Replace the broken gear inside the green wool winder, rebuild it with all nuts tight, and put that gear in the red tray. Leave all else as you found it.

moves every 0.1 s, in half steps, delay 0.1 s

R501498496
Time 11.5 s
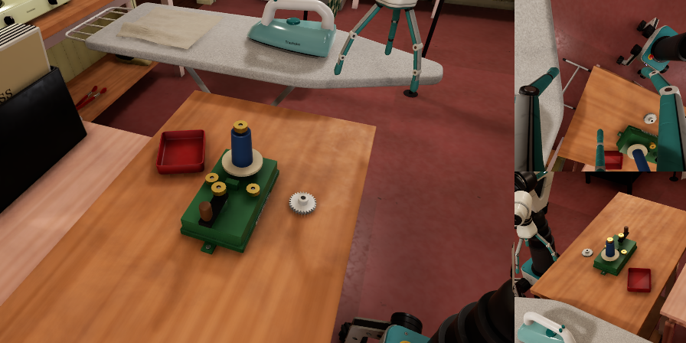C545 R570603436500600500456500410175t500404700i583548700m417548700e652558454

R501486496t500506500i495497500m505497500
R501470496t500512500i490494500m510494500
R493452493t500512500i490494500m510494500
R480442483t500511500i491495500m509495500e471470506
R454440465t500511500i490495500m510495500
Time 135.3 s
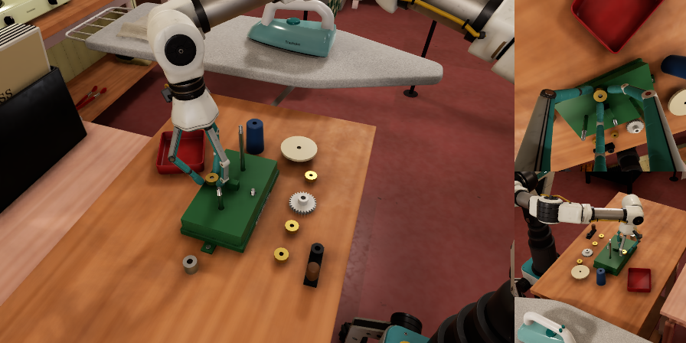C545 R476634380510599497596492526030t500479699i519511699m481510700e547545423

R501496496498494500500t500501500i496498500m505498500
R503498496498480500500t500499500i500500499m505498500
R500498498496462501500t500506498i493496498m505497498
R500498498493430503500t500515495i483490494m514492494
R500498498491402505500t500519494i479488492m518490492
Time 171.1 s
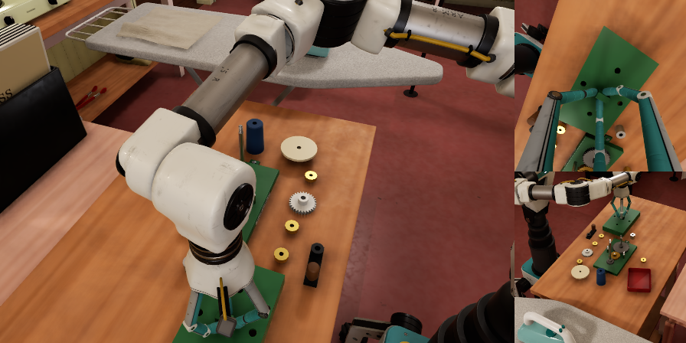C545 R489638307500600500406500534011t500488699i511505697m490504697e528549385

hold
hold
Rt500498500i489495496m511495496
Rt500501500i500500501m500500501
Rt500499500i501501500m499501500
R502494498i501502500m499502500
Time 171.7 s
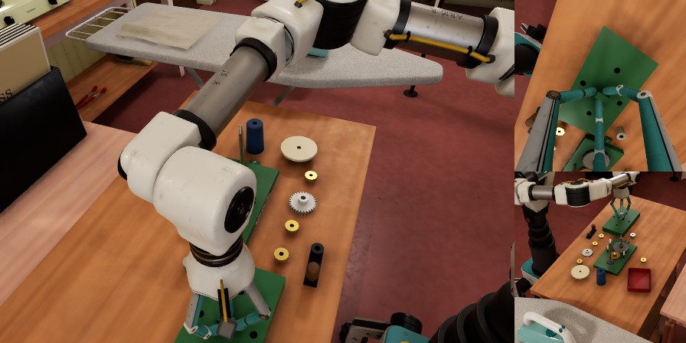C545 R489639307500600500406500534014t500485700i512505698m488504697e528550385

R502484500t500499499i501501499m499501499
R501468504500498500500t500498500i502501500m498501500
R501450522t500490500i507505501m492505501
R502438545500496500500i508505501m492506502
R500432573502494500500i506504501
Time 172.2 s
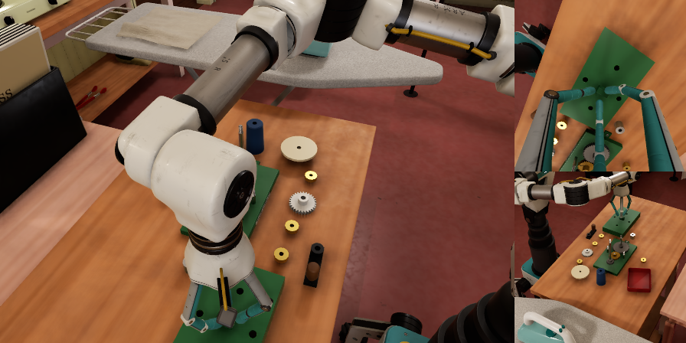C545 R489633309500600500406500534027t500479699i517509698m483508698e528548387

R499432593502492500500i502502501
R501434607500492498500m499501501
R502438613500494498500e546472587
R501442617500494498500
R501446617502492500500
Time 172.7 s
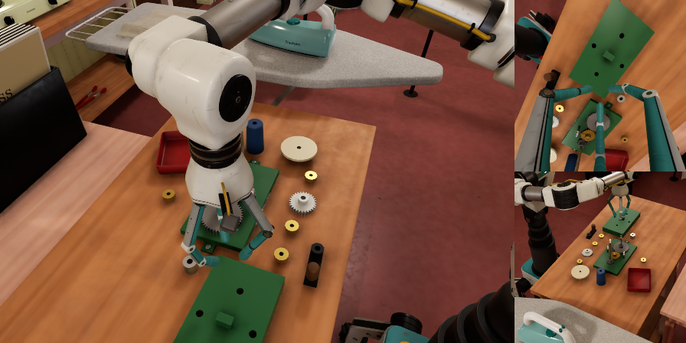C545 R488620329500600499404500529036t500476699i521512699m479512700e536541403

R501448617502492500500
R499452619500492500500
R499456621500492498500
R499462621e555496566
R501468617502494500500e552498560
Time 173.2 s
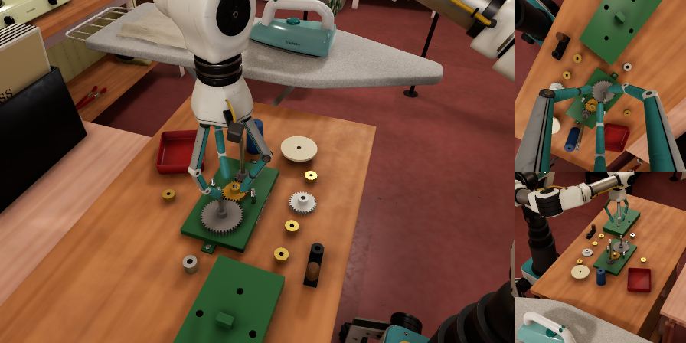C545 R488610355500600499403500523036t500476699i521512699m479512700e547538420

R501476609502494500500e553496554
R501490595502492500500e542504544
R499502577502492500500e531510535
R501512549
R501516524
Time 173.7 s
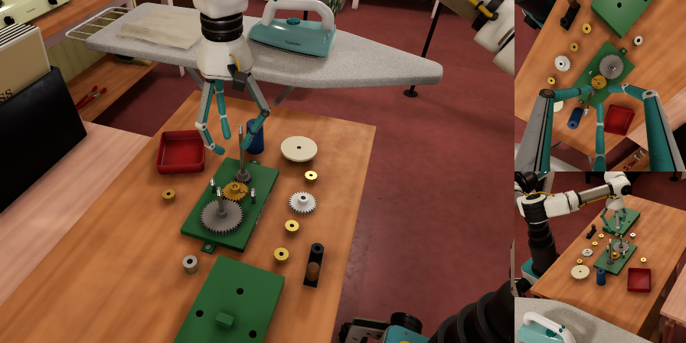C545 R488607377500600500402500518036t500476699i521512699m479512700e558538431

R501512508
hold
hold
hold
R501512496t500503500i498499500m502499500
R501528496t500506499i493496498m508496498
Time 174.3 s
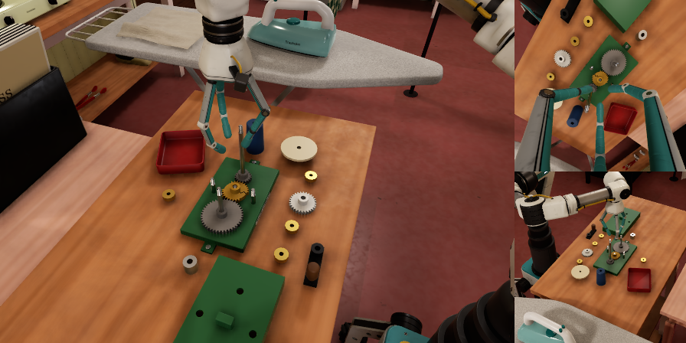C545 R488609379500600500402500518036t500476699i521512699m479512700e559539433

R501552496t500502500i499499500m502499500
R501568496t500506499i492495498m509495498
R503580496t500498501i502501501m497502501
R503586496
R502586498
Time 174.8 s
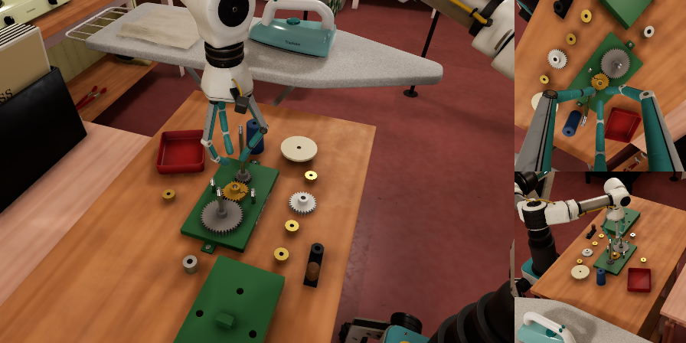C545 R488620379500600500402500518021t500482699i515508698m486508698e558545434

R500582498t500499500e495540505
R500570498e495534503
R501556496e496526501
R501540496500500500500
R502528498
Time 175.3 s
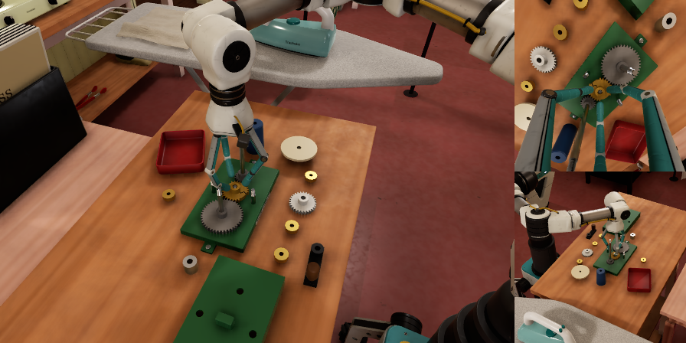C545 R488637379500600500402500518031t500478700i519510699m481511699e556552435

hold
hold
hold
hold
Rt500506500i496498500m505497500
R500498498500498500500t500511500i491495500m510494500
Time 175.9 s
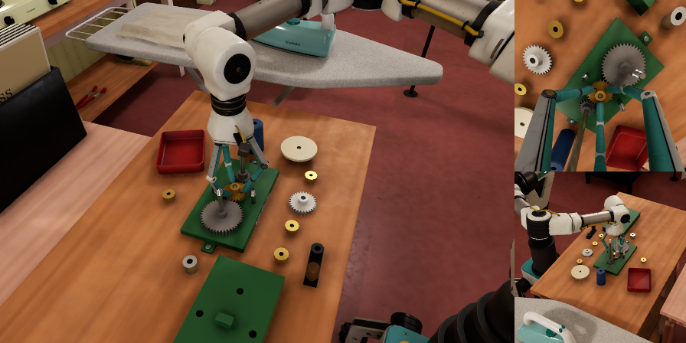C545 R488640379500600500402500518031t500478700i519510699m481511699e556554435

Rt500503499i496498499m504498499
Rt500508498i490494497m510494497
Rt500512495i484491494m515491493
R501494496500498500500t500514496i483491494m517491494
R501484496500500500500
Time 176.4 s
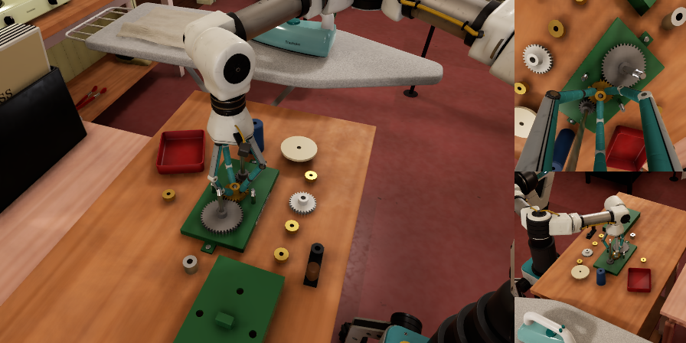C545 R488641379500600500401500517016t500486699i513507699m487507699e556554435

R501470496500502500500t500508497i489493496m511495496
R501454496
R501440496t500507498
R500420498500502500500
R500398498
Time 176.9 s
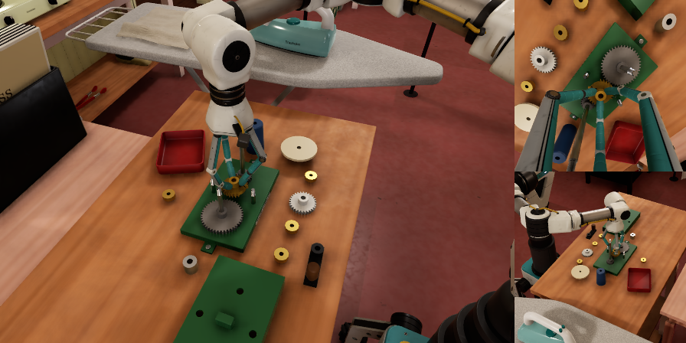C545 R488634379500600500402500518016t500486698i513507699m487507699e557552435

R502380498500504500500e511444493
R502374498502506500500
R501380496
R500394498500506498500
R495416503500506498500
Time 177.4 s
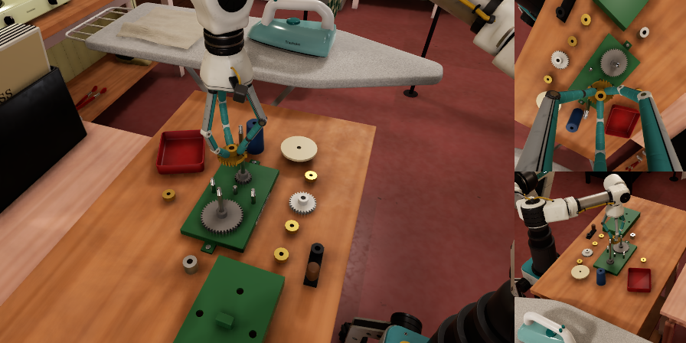C545 R488611379499600500402499521016t500486699i513507699m488507699e559540433

R486438514500506500500
R465470533500506500500
R446498553500506500500
R429526571500506500500
R422544580502506500500e475532488
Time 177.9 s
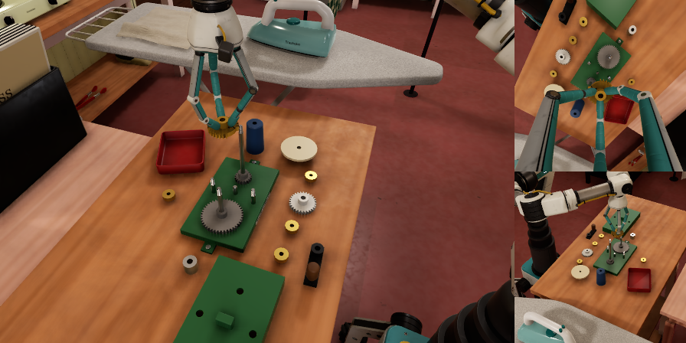C545 R483600384500600500403500525016t500486699i513507699m488507699e558537431

R422558582502506500500e468536483
R422566580502506500500t500509497i487493495e465540479
R424576576502506502500t500510497i486492494m513494495
R427582572502506502500t500508497i487492495m511495496
R436590568502506502500t500510497i486491494m513493495
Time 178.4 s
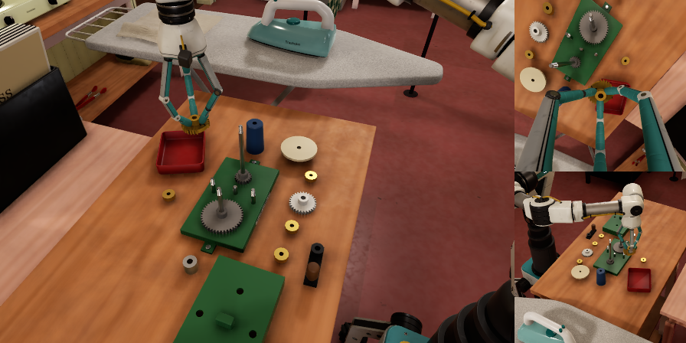C545 R466612401501600499404501529016t500486699i513507699m488507699e551544427

R443596559t500511496i484490493m515492494
R457600544502504502500i483490493m516492494
R472598528
R486584514
R495568503t500507498i488493495m510495496
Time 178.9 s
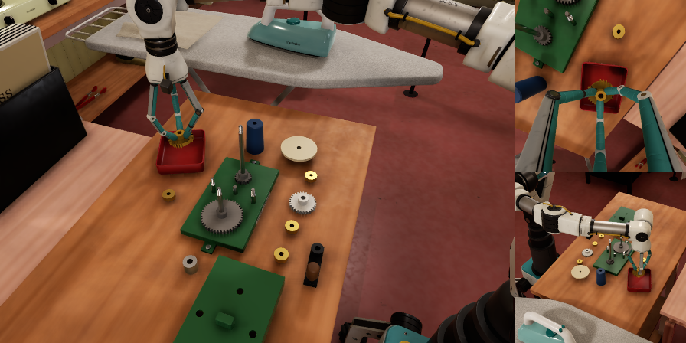C545 R455633413501600500405501532016t500486698i513507699m488507699e544557422

R500548498
R502532498
R502516498
hold
hold
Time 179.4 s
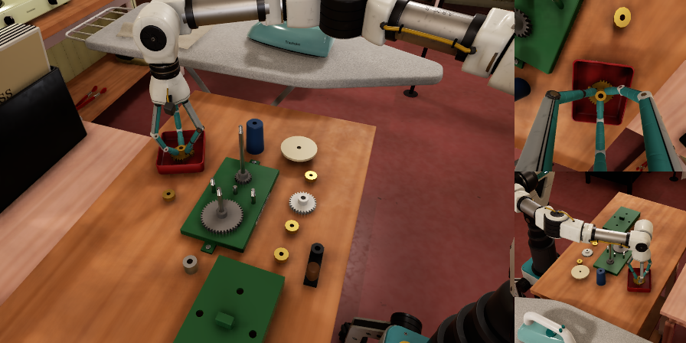C545 R454644414500600500405500532016t500486699i513507699m488507699e543563422

Rt500505499i491494497m508496498
Rt500502499i497498499m503499499
Rt500499500i501500500m499500500
R501494496t500499500i501501500m499501500
R501480496t500498500i501501500m498501500
R501460496t500498500i502501500m498501500
R502428498t500497500i503502500m497502500
R504400499t500497500m497502500
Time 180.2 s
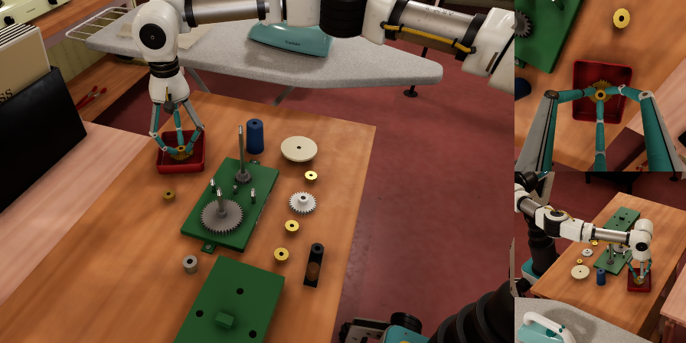C545 R454641414500600500405500532022t500483699i515508699m485508699e543562422

R509382495t500497500
R516376488t500497500i501501500m498501500
R536380477
R555388465
R579404455e557440542
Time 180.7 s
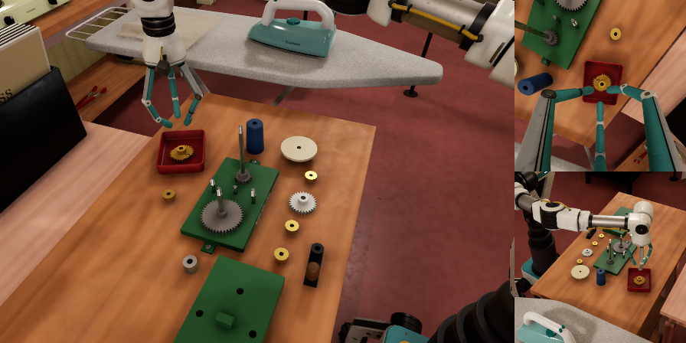C545 R456619413500600500405499532030t500479699i518511699m482510699e546550423

R596418447
R610436439
R615450434
R617466432
R619476430
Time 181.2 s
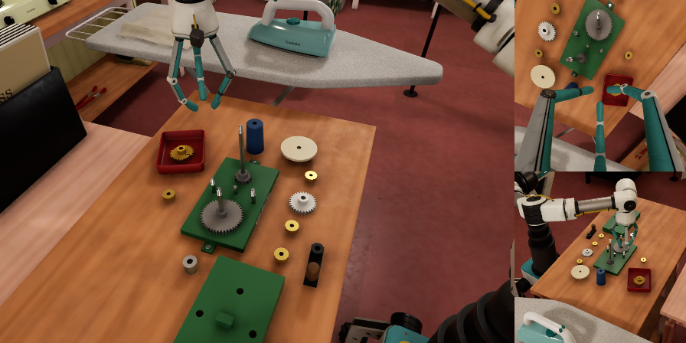C545 R475602402499600501405499532030t500478699i518511699m481510699e559539433

R623488431
R623496431e556492534
R621510430e554492532
R619524432
R615542434
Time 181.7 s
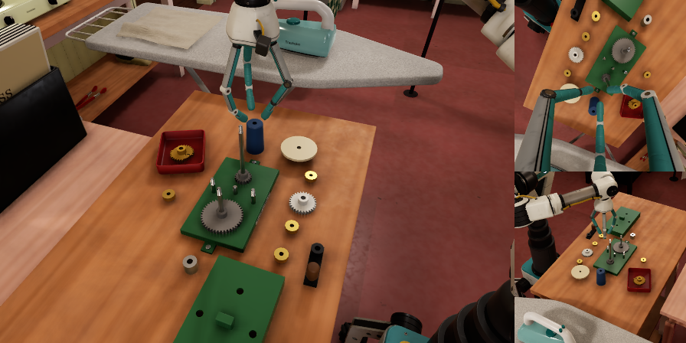C545 R501600388499600501405499532030t500478699i518511699m481510699e572536441

R606558438
R588576448
R568592459e510536518
R544606474e502540514
R522610485
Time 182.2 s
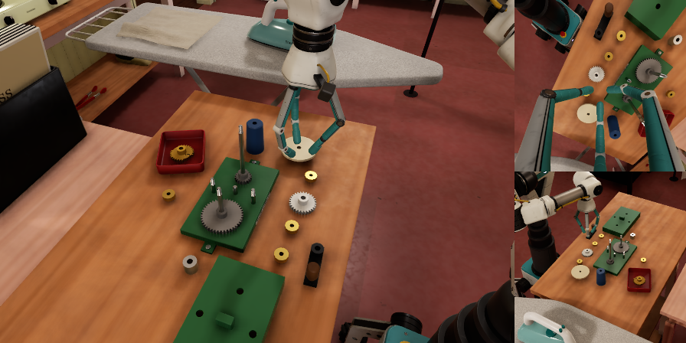C545 R522613377499600501405499532030t500478699i518511699m481510699e577540445

R509604493
R503588496
R500564498
R502542498
R501522496
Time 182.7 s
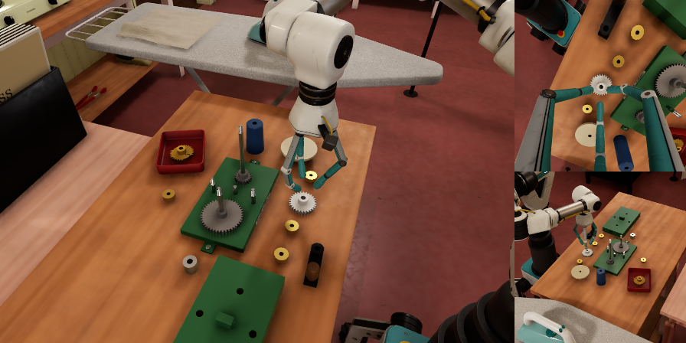C545 R525634375500600500405500532030t500478699i518511699m481510699e575549447

hold
hold
hold
R499508496
R499518494
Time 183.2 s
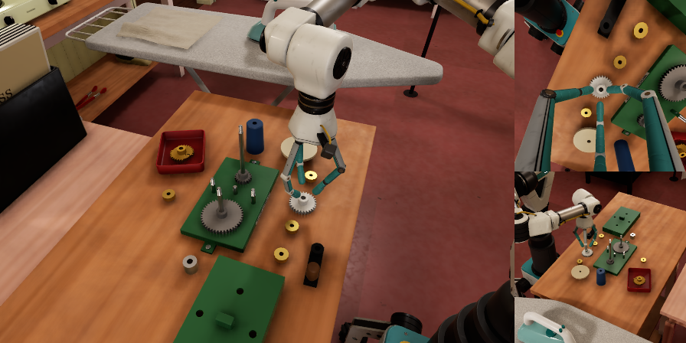C545 R525637375500600500405500532030t500478699i518511699m481510699e574550447

R497530492
R499532494
R499528496
R501522496
hold
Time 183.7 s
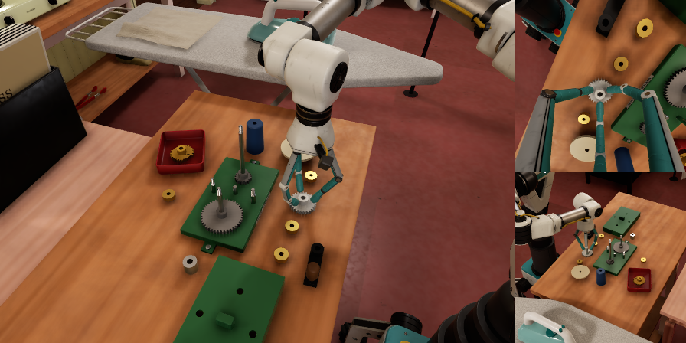C545 R524643374500600500405500532030t500478699i518511699m481510699e572553446

hold
hold
hold
Rt500504500i496498500m504498500
R500498498t500510500i491495500m509495500
Rt500510500m509495500
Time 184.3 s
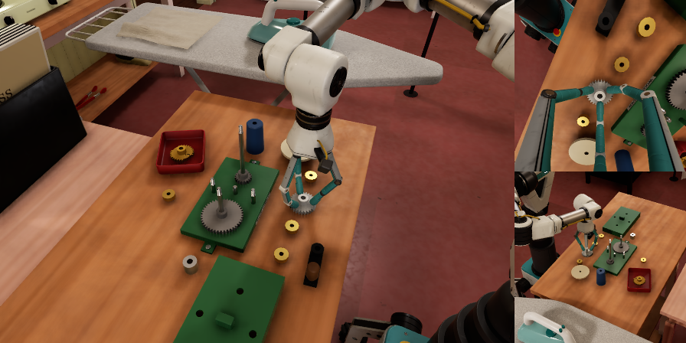C545 R524644374500600500405500532026t500481699i517510699m483510699e572554446

Rt500502500i496497499m504498499
R500498498500498500500t500506497i490494495m510494495
R500496498t500511495i484491492m516490492
R500484498500500500500e508486501
R500464498i486493495m516491494e508480499
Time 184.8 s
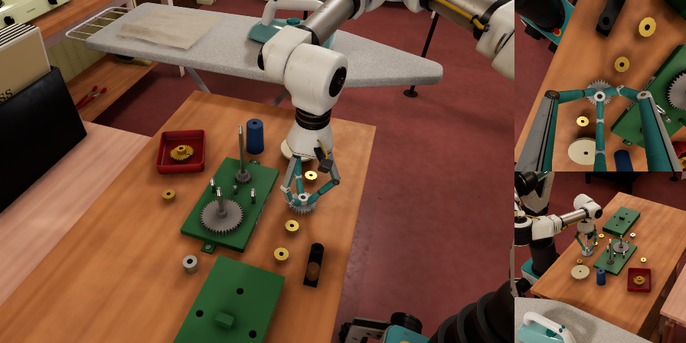C545 R524644374500600500405500532016t500485698i512506698m487507699e572554446

R494434497e510470499
R488410498500498500500e512464500
R474390500500496500500e507454493
R461380503e502452488
R447380505500494500500e493450481
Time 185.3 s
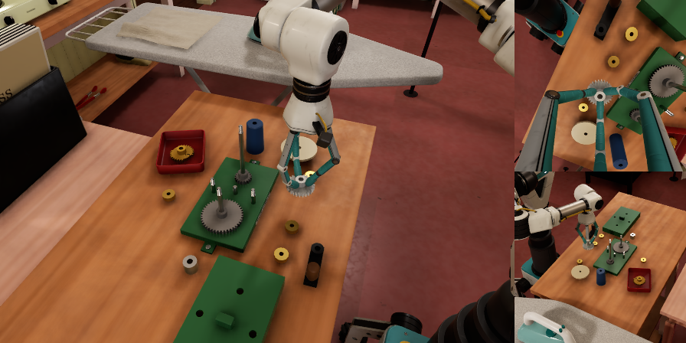C545 R521628375500600500405500531016t500486698i512506698m487507699e573547446

R430386506500494500500
R418398508500494500500
R408410511500494500500
R399430512500494500500i485494495m515490494
R397452512502494500500
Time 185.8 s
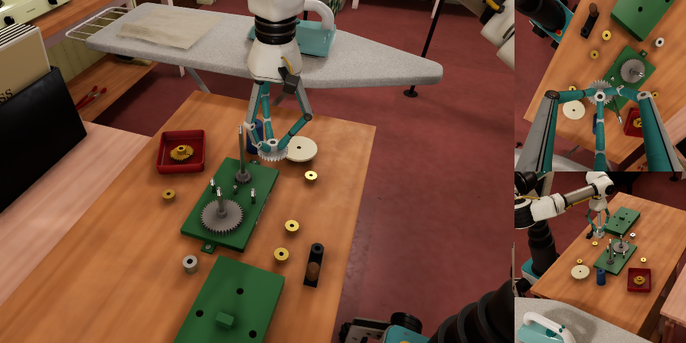C545 R505607377500600499404501527016t500486698i512506698m487507699e569538440

R410488509502494500500
R426522508502494502500
R453560505502492502500e475528490
R475588503e484542502
R490606501500494502500e489550508
